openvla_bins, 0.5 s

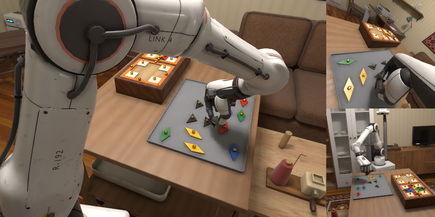R 171 38 753, -2 78 63, -22 -62 76, 0, tips 24 52 155, 26 79 157, 9 62 100, -14 58 89, -30 56 81. Base. Camera 578, 3 -77 -63

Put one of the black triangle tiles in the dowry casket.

84 65 170 128 128 128 0 128 128 128 128 128 128 128 128 128 128 128 128 128 128 128 128 128 128
